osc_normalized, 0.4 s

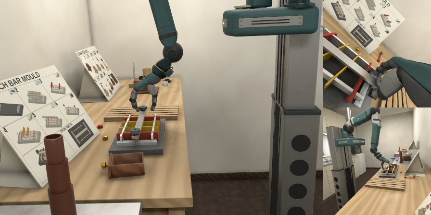R 452 35 81, 0 0 -100, 100 5 0, 41, tips 16 19 125, 24 74 126, 8 78 126. Base. Camera 184 1248 412, 16 -95 -26, -99 -15 -5

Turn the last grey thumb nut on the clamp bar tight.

[-0.004, -0.146, 0.001, 0.002, 0.001, -0.101, 0.18, 0.000, 0.000, 0.000, 0.000, 0.000, 0.000, -0.005, -0.008, -0.005, 0.000, 0.000, 0.000]
